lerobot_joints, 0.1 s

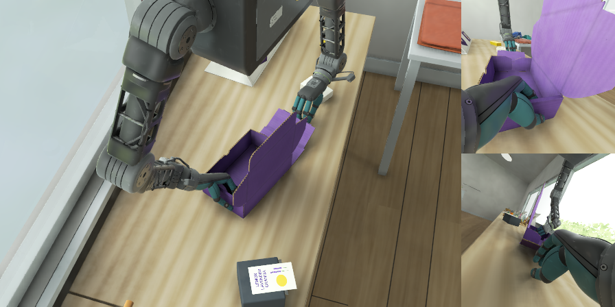R joints -9 37 -84 33 0 75 7, -49 -279 23, -10 56 -82, 20 82 54, 13, tips 15 33 124, 21 61 125, 4 61 126, -12 61 122. L joints 7 32 -85 69 -85 50 107, -18 126 31, -67 12 -73, 17 98 0, 5, tips 14 -35 124, 21 -54 125, 4 -55 124, -12 -55 120. Torso joints 661. Base. Camera -539 909 1455, 34 -52 -78, -85 -53 -2
{"right_j1.pos": -8.9, "right_j2.pos": 37.4, "right_j3.pos": -83.9, "right_j4.pos": 33.4, "right_j5.pos": -0.4, "right_j6.pos": 74.9, "right_j7.pos": 6.5, "right_grip.pos": 14, "right_thumb_x.pos": 15.0, "right_thumb_y.pos": 33.1, "right_thumb_z.pos": 124.2, "right_index_x.pos": 21.0, "right_index_y.pos": 61.1, "right_index_z.pos": 125.3, "right_middle_x.pos": 4.4, "right_middle_y.pos": 60.9, "right_middle_z.pos": 125.6, "right_ring_x.pos": -12.0, "right_ring_y.pos": 61.3, "right_ring_z.pos": 121.9, "left_j1.pos": 7.1, "left_j2.pos": 31.6, "left_j3.pos": -85.2, "left_j4.pos": 69.0, "left_j5.pos": -84.7, "left_j6.pos": 50.0, "left_j7.pos": 106.6, "left_grip.pos": 5, "left_thumb_x.pos": 14.0, "left_thumb_y.pos": -34.7, "left_thumb_z.pos": 123.9, "left_index_x.pos": 21.0, "left_index_y.pos": -54.3, "left_index_z.pos": 124.9, "left_middle_x.pos": 3.9, "left_middle_y.pos": -54.8, "left_middle_z.pos": 123.6, "left_ring_x.pos": -12.4, "left_ring_y.pos": -55.0, "left_ring_z.pos": 120.1, "t1.pos": 661.4, "forward.pos": 0.0, "left.pos": 0.0, "turn_left.pos": 0.0}

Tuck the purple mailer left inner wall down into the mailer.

{"right_j1.pos": -9.1, "right_j2.pos": 39.4, "right_j3.pos": -83.7, "right_j4.pos": 39.6, "right_j5.pos": -0.4, "right_j6.pos": 70.7, "right_j7.pos": 6.7, "right_grip.pos": 14, "right_thumb_x.pos": 14.7, "right_thumb_y.pos": 32.9, "right_thumb_z.pos": 124.3, "right_index_x.pos": 21.0, "right_index_y.pos": 61.3, "right_index_z.pos": 125.4, "right_middle_x.pos": 4.4, "right_middle_y.pos": 60.8, "right_middle_z.pos": 125.6, "right_ring_x.pos": -12.1, "right_ring_y.pos": 61.2, "right_ring_z.pos": 122.0, "left_j1.pos": 7.4, "left_j2.pos": 29.0, "left_j3.pos": -84.5, "left_j4.pos": 63.2, "left_j5.pos": -81.5, "left_j6.pos": 53.9, "left_j7.pos": 104.8, "left_grip.pos": 0, "left_thumb_x.pos": 16.8, "left_thumb_y.pos": -53.8, "left_thumb_z.pos": 116.3, "left_index_x.pos": 20.3, "left_index_y.pos": -44.6, "left_index_z.pos": 121.0, "left_middle_x.pos": 4.0, "left_middle_y.pos": -53.4, "left_middle_z.pos": 123.0, "left_ring_x.pos": -12.6, "left_ring_y.pos": -55.5, "left_ring_z.pos": 120.6, "t1.pos": 660.6, "forward.pos": 0.0, "left.pos": 0.0, "turn_left.pos": 0.0}
